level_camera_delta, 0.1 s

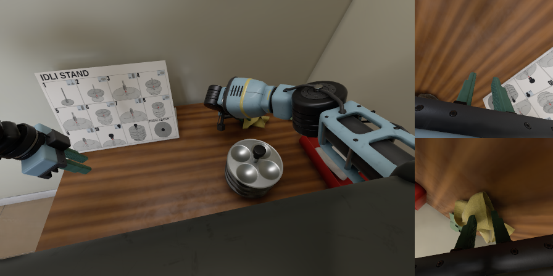R 165 523 496, 66 72 22, -74 56 37, 28. L -331 388 201, 21 96 16, -58 -1 81, 29. Base. Camera 562, 0 80 60, 100 0 0

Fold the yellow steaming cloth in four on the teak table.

R499501501500500500492 L500500500 B500500500
